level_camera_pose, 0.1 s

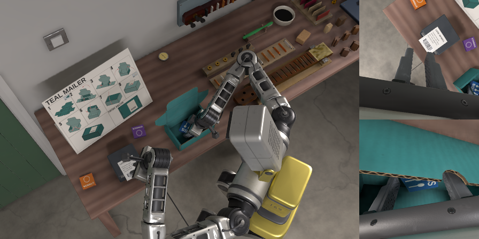R 58 1618 755, -37 91 17, -43 0 -90, 69. L -146 1333 463, -45 88 14, 29 0 96, 20. Base. Camera 1638, 1 90 44, 100 -1 0
R515904439463591517457500410069 L463833366455588514529500596020 B500500500

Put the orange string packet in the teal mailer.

hold
